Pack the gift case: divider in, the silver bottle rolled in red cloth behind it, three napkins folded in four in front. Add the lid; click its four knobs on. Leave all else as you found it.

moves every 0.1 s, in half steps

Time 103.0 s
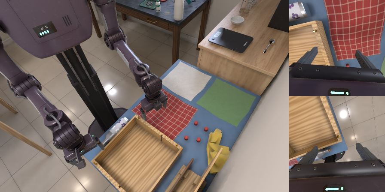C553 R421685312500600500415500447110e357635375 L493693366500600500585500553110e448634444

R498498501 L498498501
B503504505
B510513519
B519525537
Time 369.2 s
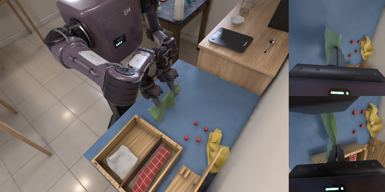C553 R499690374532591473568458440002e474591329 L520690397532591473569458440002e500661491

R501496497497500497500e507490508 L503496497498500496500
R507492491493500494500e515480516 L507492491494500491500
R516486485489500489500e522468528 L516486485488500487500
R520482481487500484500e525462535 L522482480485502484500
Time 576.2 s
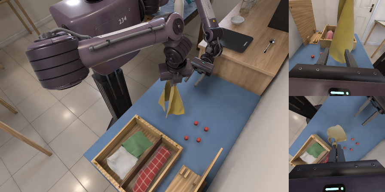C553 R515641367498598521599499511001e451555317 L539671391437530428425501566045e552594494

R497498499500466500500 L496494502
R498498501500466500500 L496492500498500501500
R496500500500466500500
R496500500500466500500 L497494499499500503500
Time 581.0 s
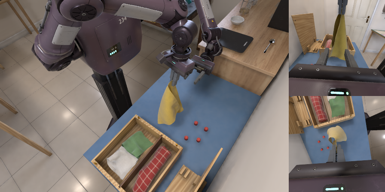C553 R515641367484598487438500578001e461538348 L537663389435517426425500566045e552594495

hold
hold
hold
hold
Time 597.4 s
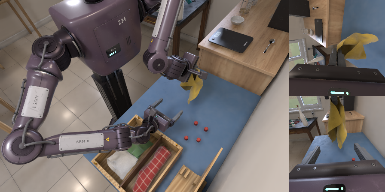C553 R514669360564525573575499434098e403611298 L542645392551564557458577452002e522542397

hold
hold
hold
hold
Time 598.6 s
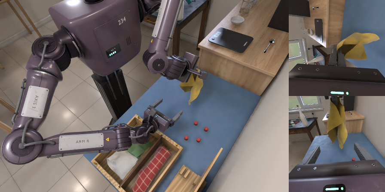C553 R514669360564525573575499434098e403611298 L542645392551564557458577452002e522542397

hold
hold
hold
hold
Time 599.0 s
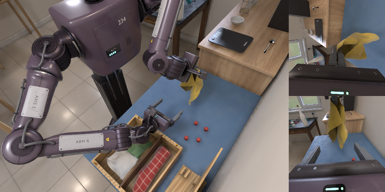C553 R514669360564525573575499434098e403611298 L542645392551564557458577452002e522542397

hold
hold
hold
hold
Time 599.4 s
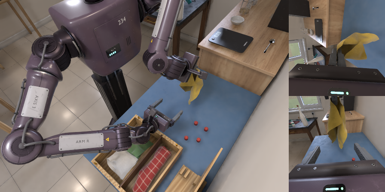C553 R514669360564525573575499434098e403611298 L542645392551564557458577452002e522542397

hold
hold
hold
L504498503500504500500e491494500
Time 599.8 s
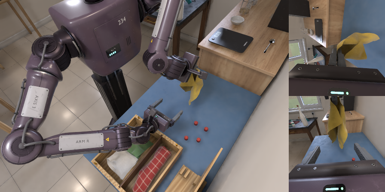C553 R514669360564525573575499434098e403611298 L542645392551564557458577452002e522542397

L507496501500510500500e482488500
L512496498500518500500e471482501
L517496498499526498500e464478505
L521494498499530498500e473480509
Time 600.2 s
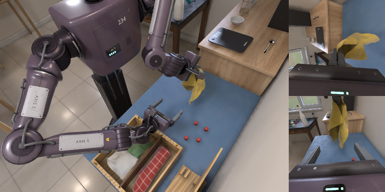C553 R514669360564525573575499434098e403611298 L546644391560564548451577460002e516538398

L522494495502532499500
L524494494502534499500
L524494494501534497500
L521494493499532498500
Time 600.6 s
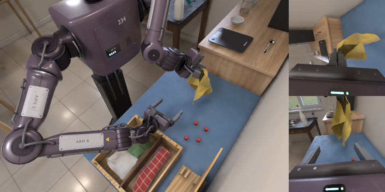C553 R514669360564525573575499434098e403611298 L551643389571562532443578474002e514535400

L520494494499532498500
L518494491501532497500
L517496484500532496500
L515496476501532493500
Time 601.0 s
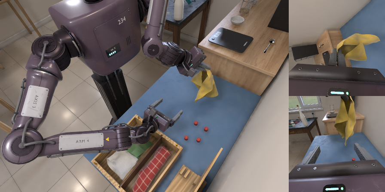C553 R514669360564525573575499434098e403611298 L555642385579560514441580489002e513532403

L515494472501532493500e500504496
L513494468500532491500e514508497
L511496469498532492500e511508494
L511496469498530492500e499504494
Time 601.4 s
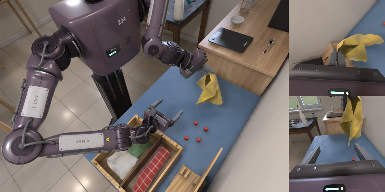C553 R514669360564525573575500434098e403611298 L558641379583556496444583501002e514533402

L511496469500530491500
L509494470499532489500
L508494469496532488500e509510491
L509494466495528487500e512514485
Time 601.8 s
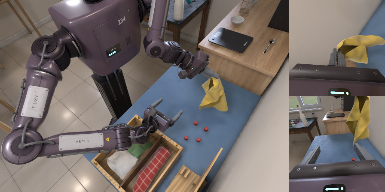C553 R513669360564525573575499434098e403611298 L560640371584549475453587513002e513535400

L511492465494526485500e510520481
L511490465492528484500e509522479
L510490463491528482500e533530481
L506490465492526484500e564540489
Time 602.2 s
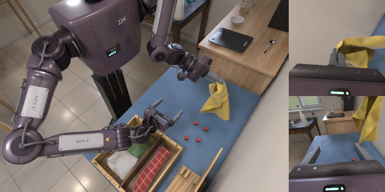C553 R513669360564525573575499434098e403611298 L562638361581536454468593517002e517540396

L508492471493522486500e574542500
L509492477494516489500e556530507
L504494487496512493500e533514507
L500494496e517504507
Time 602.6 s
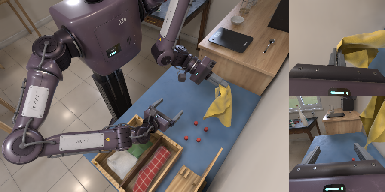C553 R514669360564525573575499434098e403611298 L564637356577529443476596517002e529546397

hold
hold
hold
L499500503
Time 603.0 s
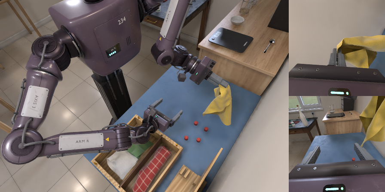C553 R514669360564525573575499434098e403611298 L564636356577529443477596517002e529546398

hold
hold
R499498503
hold
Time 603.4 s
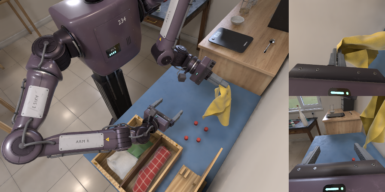C553 R514669360564525573575499434098e403611298 L564637356577529443477596517002e529546397

hold
hold
hold
hold
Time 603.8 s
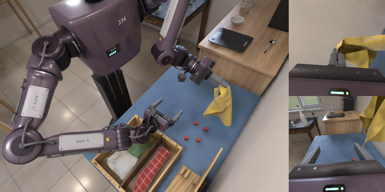C553 R514669360564525573575499434098e403611298 L564637356577529443477596517002e529546397

hold
hold
hold
hold
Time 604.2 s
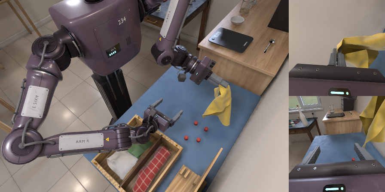C553 R514669360564525573575499434098e403611298 L564637356577529443477596517002e529546397

hold
hold
hold
hold
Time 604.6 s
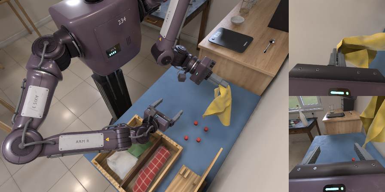C553 R514669360564525573575499434098e403611298 L564637356577529443477596517002e529546397

hold
hold
hold
hold
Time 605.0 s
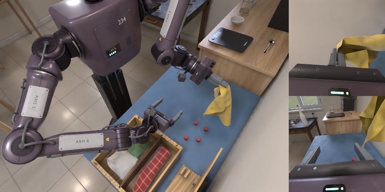C553 R514669360564525573575499434098e403611298 L564637356577529443477596517002e529546397

hold
hold
hold
hold
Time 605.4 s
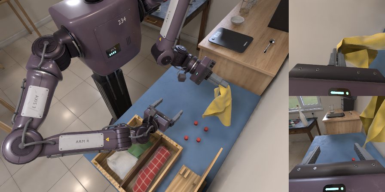C553 R514669360564525573575499434098e403611298 L564637356577529443477596517002e529546397

hold
hold
hold
hold
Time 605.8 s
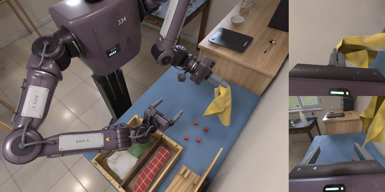C553 R514669360564525573575499434098e403611298 L564637356577529443477596517002e529546397

hold
hold
hold
hold
hold
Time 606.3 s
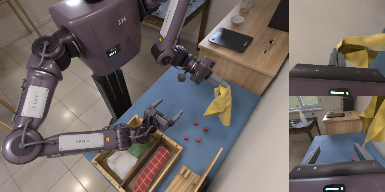C553 R514669360564525573575499434098e403611298 L564637356577529443477596517002e529546397

hold
hold
hold
hold
R504496500500502500496 L496504509501500502500
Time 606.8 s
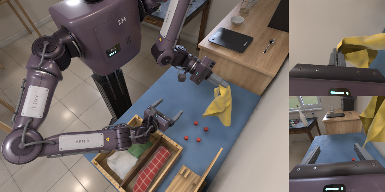C553 R514669360564525573575499434098e403611298 L564637356577529443476596517002e529546397

R514494497502502499480 L490508516505502504500
R523490492504500498500 L486512525508502511500e507476530
R532486488503500496466 L483514532513502516500e515462551
R540482486504500495500 L478516536516504521500
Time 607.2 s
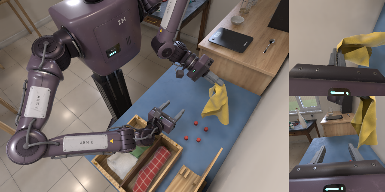C553 R520667357565522573575500434061e406612298 L561640361573541445468591525002e531541403

R544482484504500495480 L476518540517504523500e556472597
R540482486504500495500 L474518536517506523500e567492603
R536484486504500495493 L473516530516506521500e584522605
R526488489 L474512520510506515500e606572598
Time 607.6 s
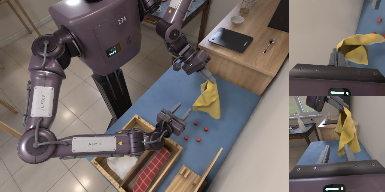C553 R528663353565517574575500434040e412613298 L555643368563558448455582536002e545540425

R515494494502500499500 L488506515506502508500e604604586
L502500512504498503500e561574552
hold
L496498500
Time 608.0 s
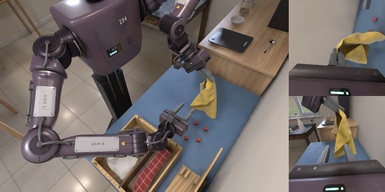C553 R530663353565517574575500434040e413614299 L555644370561560449453580538002e559554436

R496498500
hold
hold
L500500504
